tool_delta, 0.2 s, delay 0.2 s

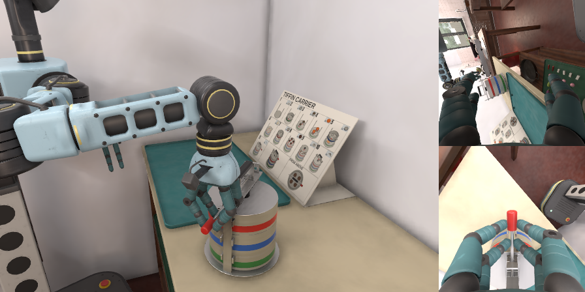R -13 334 469, -1 100 -1, -90 -1 43, 11, tips 19 -13 131, 19 14 131, -19 9 131, -19 -9 131. L -373 416 944, 38 42 -82, -1 89 45, 112, tips 19 66 131, 19 -66 131, -19 -66 131, -19 66 131. Base. Camera 523, 0 38 93, 100 1 0

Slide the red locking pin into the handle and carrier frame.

R481500499500500500499t500499500i500501500m500501500r500499500 L500500500500500500500m500500500 B500500500
